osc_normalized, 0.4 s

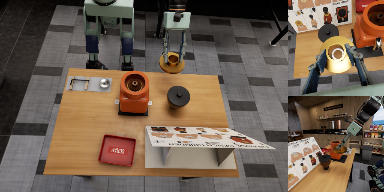R 485 357 235, 59 6 -80, 11 -99 1, 55. Base. Camera 1004 183 850, -46 6 -89, -1 100 8

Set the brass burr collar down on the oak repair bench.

[-0.010, 0.021, -0.590, 0.000, 0.000, 0.000, 0.38, 0.000, 0.000, 0.000]
